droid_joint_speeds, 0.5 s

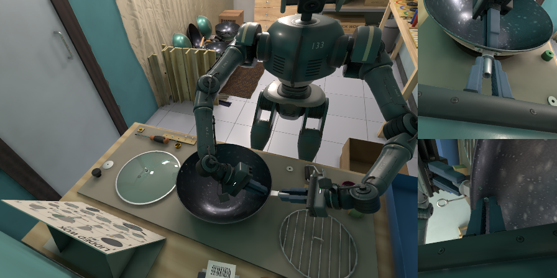R joints 83 13 -115 40 -9 68 154, 576 -6 85, -18 84 -51, 32 -44 -84, 7. L joints 61 29 -64 59 -53 66 -83, 580 67 105, 0 -91 -42, -100 0 -1, 14. Torso joints 350. Base. Camera 1004 55 748, -63 -35 -69, -40 91 -10

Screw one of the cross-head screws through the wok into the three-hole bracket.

[-0.01, -0.01, 0.00, -0.03, 0.00, 0.01, 0.00, 0.86, 0.00, 0.00, 0.00, -0.01, 0.00, 0.00, 0.00, 1.00, 0.000, 0.000, 0.000, 0.000]
